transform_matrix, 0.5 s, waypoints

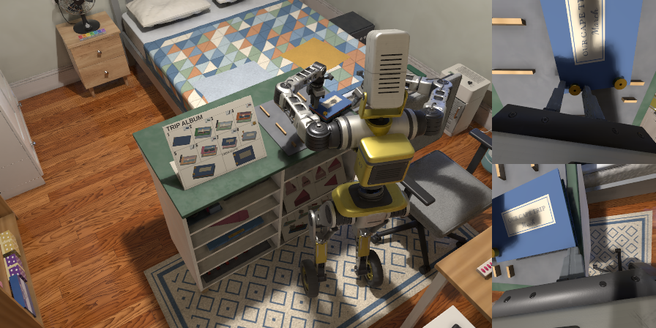R 517 -131 875, 21 28 -94, 48 -86 -15, 0. L 536 77 888, 0 0 -100, -99 -14 0, 33. Base. Camera -1004 633 2245, 66 -8 -75, -16 -99 -3
right matrix: 0.849 0.483 0.214 0.517 0.421 -0.864 0.278 -0.131 0.319 -0.146 -0.937 0.875; gripper: 0.000
left matrix: 0.139 -0.990 -0.002 0.536 -0.990 -0.139 0.002 0.077 -0.002 0.002 -1.000 0.888; gripper: 0.033
base: 0.000 0.000 0.000

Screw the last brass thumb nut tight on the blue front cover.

right matrix: 0.849 0.482 0.214 0.517 0.421 -0.864 0.278 -0.131 0.319 -0.146 -0.937 0.875
left matrix: 0.140 -0.990 -0.002 0.536 -0.990 -0.140 0.002 0.077 -0.002 0.002 -1.000 0.888; gripper: 0.012
